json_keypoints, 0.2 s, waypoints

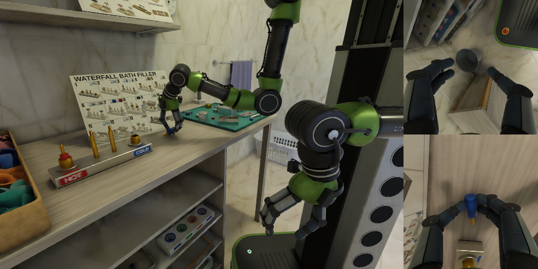R 493 -279 32, -3 0 -100, -86 51 3, 16, tips 0 -16 145, 12 17 146, -12 17 146. L 209 220 -28, 38 0 -93, -93 0 -38, 60, tips 0 39 145, 12 -38 146, -12 -38 146. Base. Camera 393 521 314, -4 -93 -36, -100 5 -2
{"right": {"points": [496.3, -278.8, 152.1, 508.3, -287.7, 31.7, 477.2, -269.5, 32.7], "thumb": [0.0, -16.3, 144.9], "index": [11.5, 17.2, 146.3], "middle": [-11.5, 16.7, 146.1]}, "left": {"points": [164.3, 220.5, 83.7, 172.4, 220.1, -42.5, 246.2, 219.9, -12.6], "thumb": [0.0, 38.9, 145.2], "index": [11.5, -37.8, 146.5], "middle": [-11.5, -37.8, 146.5]}, "base": [0.0, 0.0, 0.000]}

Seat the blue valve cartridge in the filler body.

{"right": {"points": [495.0, -279.7, 151.2, 501.2, -284.4, 31.0, 482.7, -273.5, 31.5], "thumb": [0.0, -8.0, 141.8], "index": [11.5, 9.7, 143.7], "middle": [-11.5, 9.5, 143.9]}, "left": {"points": [164.1, 220.4, 83.8, 171.9, 220.0, -42.6, 246.5, 219.8, -12.3], "thumb": [0.0, 39.3, 145.1], "index": [11.5, -38.6, 146.5], "middle": [-11.5, -38.6, 146.5]}}
